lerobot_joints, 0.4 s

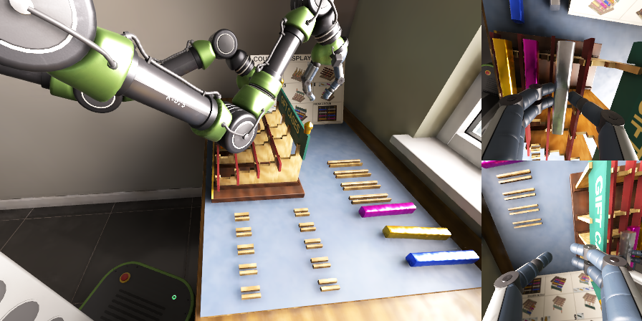R joints 30 41 99 -25 -106 -155, 561 -555 262, 0 0 -100, -35 94 0, 28, tips 0 -23 146, 12 22 147, -12 22 146. L joints -47 53 56 16 -63 159, 568 -357 166, 5 -12 -99, 38 -91 13, 19, tips 0 17 145, 12 -19 147, -12 -19 147. Torso joints 604. Base. Camera -108 -528 523, 73 24 -64, 31 -95 1
{"right_j1.pos": 30.3, "right_j2.pos": 41.3, "right_j3.pos": 98.9, "right_j4.pos": -24.9, "right_j5.pos": -105.5, "right_j6.pos": -155.1, "right_grip.pos": 22, "right_thumb_x.pos": 0.0, "right_thumb_y.pos": -23.1, "right_thumb_z.pos": 145.6, "right_index_x.pos": 11.5, "right_index_y.pos": 21.6, "right_index_z.pos": 146.8, "right_middle_x.pos": -11.5, "right_middle_y.pos": 22.0, "right_middle_z.pos": 146.4, "left_j1.pos": -47.3, "left_j2.pos": 52.6, "left_j3.pos": 55.8, "left_j4.pos": 16.3, "left_j5.pos": -63.4, "left_j6.pos": 158.8, "left_grip.pos": 15, "left_thumb_x.pos": 0.0, "left_thumb_y.pos": 17.0, "left_thumb_z.pos": 145.0, "left_index_x.pos": 11.5, "left_index_y.pos": -18.6, "left_index_z.pos": 146.6, "left_middle_x.pos": -11.5, "left_middle_y.pos": -18.7, "left_middle_z.pos": 146.6, "t1.pos": 604.1, "forward.pos": 0.0, "left.pos": 0.0, "turn_left.pos": 0.0}

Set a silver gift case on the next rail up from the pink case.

{"right_j1.pos": 30.4, "right_j2.pos": 41.3, "right_j3.pos": 99.0, "right_j4.pos": -24.8, "right_j5.pos": -105.5, "right_j6.pos": -155.1, "right_grip.pos": 22, "right_thumb_x.pos": 0.0, "right_thumb_y.pos": -23.1, "right_thumb_z.pos": 145.6, "right_index_x.pos": 11.5, "right_index_y.pos": 21.8, "right_index_z.pos": 146.9, "right_middle_x.pos": -11.5, "right_middle_y.pos": 21.3, "right_middle_z.pos": 146.1, "left_j1.pos": -47.4, "left_j2.pos": 52.1, "left_j3.pos": 56.0, "left_j4.pos": 16.2, "left_j5.pos": -62.8, "left_j6.pos": 158.6, "left_grip.pos": 3, "left_thumb_x.pos": 0.0, "left_thumb_y.pos": 7.4, "left_thumb_z.pos": 141.5, "left_index_x.pos": 11.5, "left_index_y.pos": -10.4, "left_index_z.pos": 144.0, "left_middle_x.pos": -11.5, "left_middle_y.pos": -10.5, "left_middle_z.pos": 144.1, "t1.pos": 604.2, "forward.pos": 0.1, "left.pos": 0.0, "turn_left.pos": 0.0}
